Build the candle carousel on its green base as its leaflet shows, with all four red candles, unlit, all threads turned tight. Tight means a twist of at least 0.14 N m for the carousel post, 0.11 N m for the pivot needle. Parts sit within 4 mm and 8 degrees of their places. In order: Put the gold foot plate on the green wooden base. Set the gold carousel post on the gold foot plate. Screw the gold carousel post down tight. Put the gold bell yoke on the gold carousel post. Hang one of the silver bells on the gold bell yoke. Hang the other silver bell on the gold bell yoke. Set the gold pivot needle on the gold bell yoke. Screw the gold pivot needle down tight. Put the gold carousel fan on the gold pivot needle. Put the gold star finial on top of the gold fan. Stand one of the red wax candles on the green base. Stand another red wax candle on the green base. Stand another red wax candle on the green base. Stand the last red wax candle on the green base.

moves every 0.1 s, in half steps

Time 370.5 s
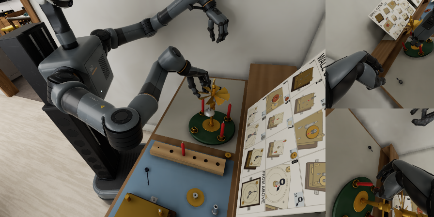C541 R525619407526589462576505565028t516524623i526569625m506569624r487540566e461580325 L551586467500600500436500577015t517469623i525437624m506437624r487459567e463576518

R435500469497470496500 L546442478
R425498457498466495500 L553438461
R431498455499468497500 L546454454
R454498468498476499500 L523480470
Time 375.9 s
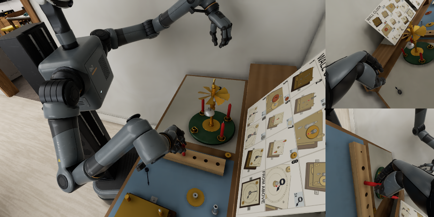C541 R497634346556582510483500599006t517533623i524555625m506556625r487540565e400633323 L551586452500600500436500577015t517469623i525437624m506437624r487459567e467576512

Rt501511497i500495498m500495498
Rr500500497
R499498502r500500497
R499494502m500494497r500500497
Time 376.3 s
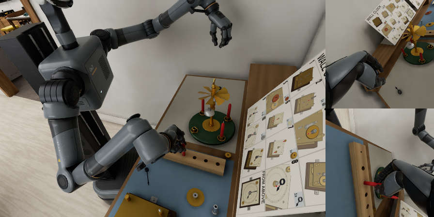C541 R497634346556582510483500599005t517534623i524555625m506556625r487540561e400633323 L551586452500600500436500577015t517469623i525437624m506437624r487459567e467576512

R500486500i500494498r500500497
R500472500
R500462500t501511497r500501497
R500458500
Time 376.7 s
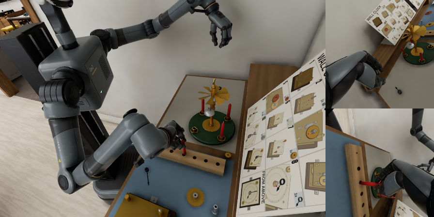C541 R497628346556582510483500599005t517534623i524555625m506555625r487541558e402632321 L551586452500600500436500577015t517469623i525437624m506437624r487459567e467576512

R500458500
R500474500t501512496r500501499
Rm500494497
Rr500502499
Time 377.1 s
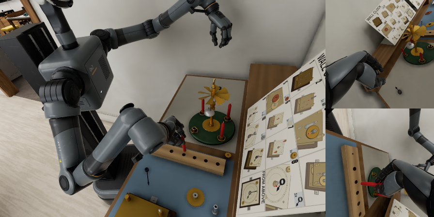C541 R497623346556582510483500599004t517534623i524555625m506555625r487542557e405631320 L551586452500600500436500577015t517469623i525437624m506437624r487459567e467576512

hold
Rt501512496m500493497
Rt501513496i500494498e488482480
Re474460456
Re470446447
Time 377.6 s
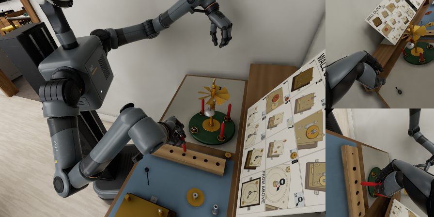C541 R497623346556582509483500599004t516534623i524554625m506556625r486543556e402626315 L551586452500600500436500577015t517469623i525437624m506437624r487459567e467576512

Re471442448
Re474438452
Re476434457
Re478432461
